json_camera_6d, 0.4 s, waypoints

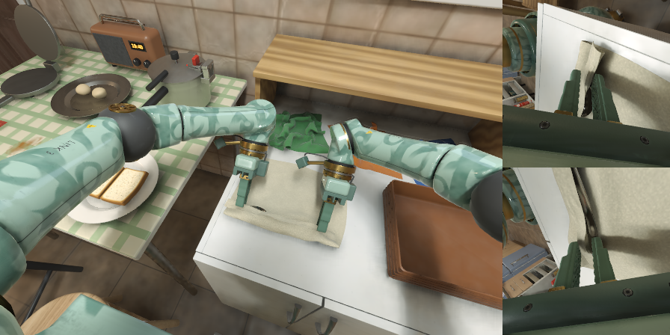R 170 137 549, -21 96 19, 24 -14 96, 16. L -24 84 588, -21 96 19, 23 -14 96, 16. Base. Head 19 52. Camera 546, 0 -62 -79
{"right": {"position": [0.170, 0.137, 0.549], "rotation": [-0.948, -0.248, 0.199, 0.239, -0.140, 0.961], "gripper": 0.016}, "left": {"position": [-0.024, 0.084, 0.588], "rotation": [-0.949, -0.251, 0.192, 0.232, -0.141, 0.963], "gripper": 0.016}, "base": [0.000, 0.000, 0.000], "head": [0.324, 0.905]}

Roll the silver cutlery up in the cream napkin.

{"right": {"position": [0.187, 0.088, 0.567], "rotation": [-0.948, -0.250, 0.199, 0.278, -0.339, 0.899], "gripper": 0.016}, "left": {"position": [-0.007, 0.036, 0.607], "rotation": [-0.948, -0.251, 0.193, 0.273, -0.338, 0.901], "gripper": 0.016}, "base": [0.000, 0.000, 0.000], "head": [0.324, 0.905]}
